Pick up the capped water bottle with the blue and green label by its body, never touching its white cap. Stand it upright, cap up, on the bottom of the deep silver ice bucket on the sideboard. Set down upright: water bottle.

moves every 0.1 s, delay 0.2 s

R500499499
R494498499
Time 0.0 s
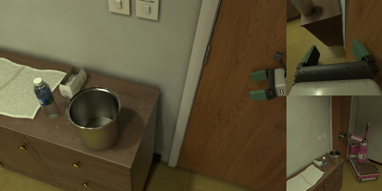C549 R603663403419553526533504594094e651645368

R484497499
R472495499500500499500
R462495498
R454494498500499499500
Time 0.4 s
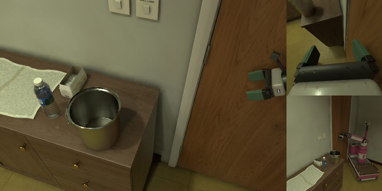C549 R597662403419553525533504594094e646644369

R448493498500499499500
R444493498500499498500
R443493498500499498500
R444493498500499498500
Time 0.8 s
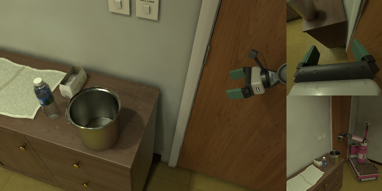C549 R576660402420555525532504595094e628641370

R444493498500499498500
R444493498500498498500
R444493498500498498500
R444494498
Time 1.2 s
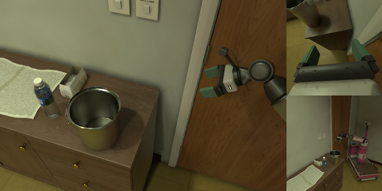C549 R553658402421557523530503595094e606637372

R444494498500499498500
R444494498500498498500
R443494498500498498500
R444495498500498498500
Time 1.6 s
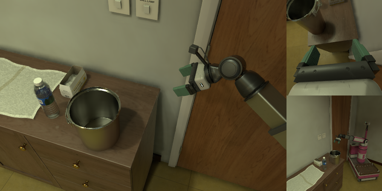C549 R529656402423560522528502596094e584634374

R444495498500499497500
R444495499500499497500
R444495499500499498500
R444496499500498498500
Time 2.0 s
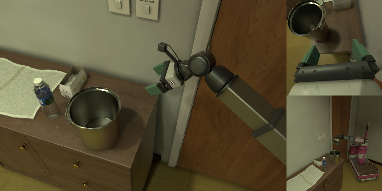C549 R505654401425563520527501596094e560631376

R444496498500498498500
R443497498500499498500
R444498499500499498500
R444499499500499498500
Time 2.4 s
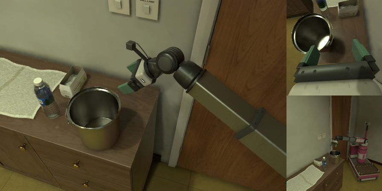C549 R482653401426565519525500597094e537628378

R444499499500499498500
R444499499500499498500
R444500500
R444503500499499499500
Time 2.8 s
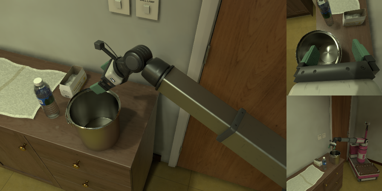C549 R458654401428568517523500597094e514627380

R444505500500498499500
R447507501500499499500
R453508502
R460509502500500500500
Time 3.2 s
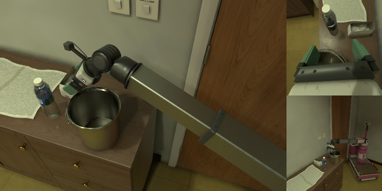C549 R435657402429569516522500598094e491628382

R468511501
R477511502
R484509502
R491504501
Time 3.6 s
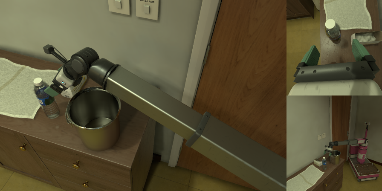C549 R421662403429569516522500598094e477633384

hold
hold
hold
R500499499
hold
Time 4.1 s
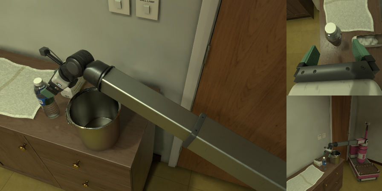C549 R418663404429569516522500598094e475634384

R500497498
hold
hold
hold
R495505500
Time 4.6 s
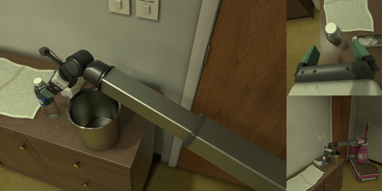C549 R418663403429569516522500598094e475634384

R488511501
R482517502
R480520503
R480520503
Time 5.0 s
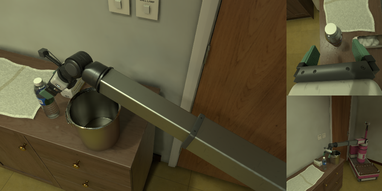C549 R414667404429569516522500598094e470638385

R482517503
R486514502
R490511501500500500487
R493506500
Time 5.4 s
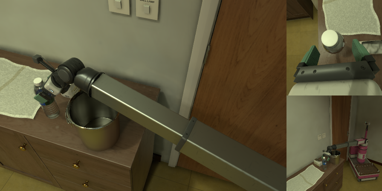C549 R407675406429569516522500598094e463645387

R496502500
R498500500
R500499500500500500474
hold
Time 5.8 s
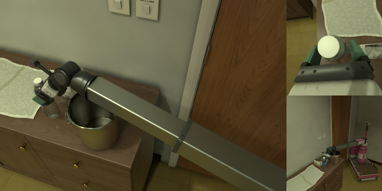C549 R404678406429569516522500598081e461647387

hold
hold
R500498498500500500495
hold
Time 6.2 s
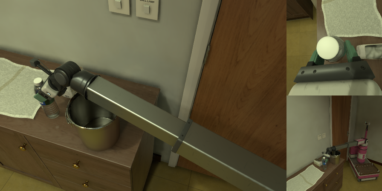C549 R404678406429569516522500598059e461647387

hold
R500491499
R501483499
R501470499
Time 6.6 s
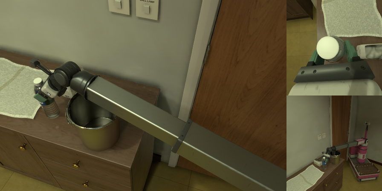C549 R404678406429569516522500598058e461647387

R502460499
R504450497
R508444495501499501500
R513444492
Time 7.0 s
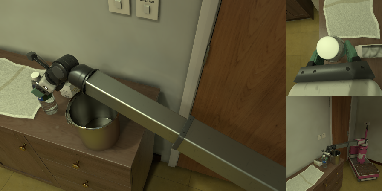C549 R405666406430569515522500598058e462633387

R518445490500498501500
R524449487500498500500
R530452484500498500500
R535458481500497501500
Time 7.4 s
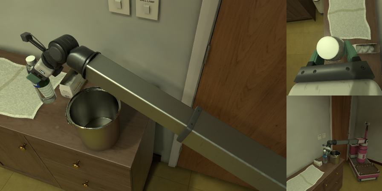C549 R411644403429569514520500598058e468614384

R539464479500497501500
R543470477501497500500
R545477475501498500500
R544484476500498500500
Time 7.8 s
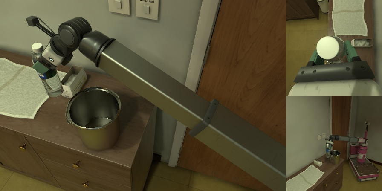C549 R426628395428569511516500599058e484601377

R540492478
R534496482500499501500
R528500485
R521502489500499500500
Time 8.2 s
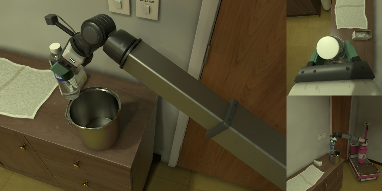C549 R443623386428569510514500599058e501598369

R515502492
R508500495
hold
R500497499
